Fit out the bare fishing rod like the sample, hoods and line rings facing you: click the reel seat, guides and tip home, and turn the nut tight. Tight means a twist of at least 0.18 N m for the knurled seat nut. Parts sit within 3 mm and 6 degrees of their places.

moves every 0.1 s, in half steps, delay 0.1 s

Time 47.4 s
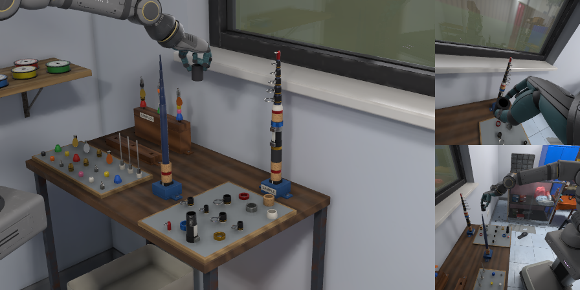C522 R492590606499587550600499504012t514523604i514558605m506538553e405537532

R419422552502476501500
R419444548502476501500
R430470539500478500500
R448496528500484500500
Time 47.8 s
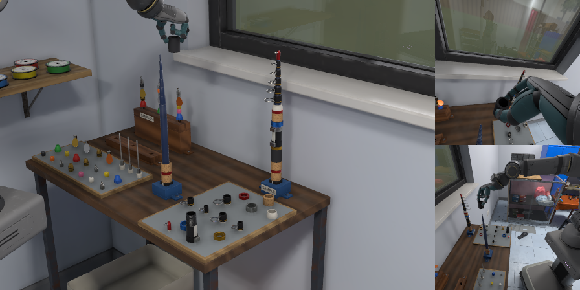C522 R478576615492587549599500517012t514523604i514558605m506538553e400535530

R470514516500490500500
R486516506
hold
R500504500
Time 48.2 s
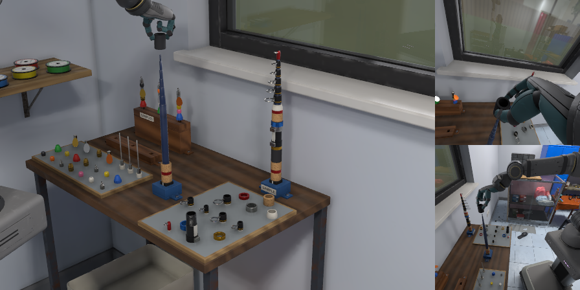C522 R471576618488587549597500524012t514523604i514558605m506538553e398534529

Rt500512497
hold
hold
hold
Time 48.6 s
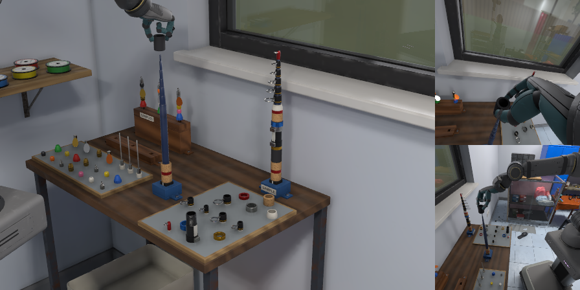C522 R470577618488587549597500525012t514523604i514558605m506538553e398534529

R503510499
R502526496
R502552496
R501576498
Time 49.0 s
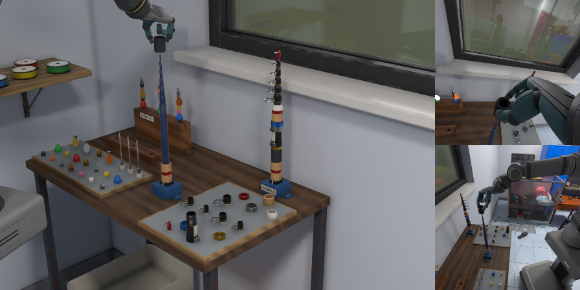C522 R470578618488587549597500525012t513523604i514558605m506538553e398534529

R502602501
R501620503
R502632501
R502634501
